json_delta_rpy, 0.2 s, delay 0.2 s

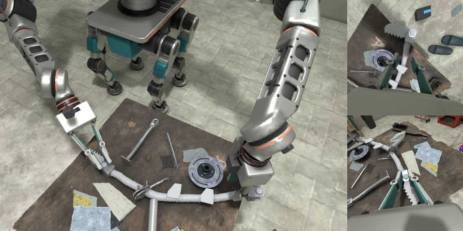R 733 297 57, 32 72 -61, 91 -41 0, 18. L 640 678 93, 0 0 -100, 83 56 0, 43. Camera 967 628 750, -56 -25 -79, -45 89 4

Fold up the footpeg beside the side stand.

{"right": {"grip": 0.21}, "left": {"position": {"x": 0.1, "y": 0.8, "z": -14.0}, "grip": 0.25}}
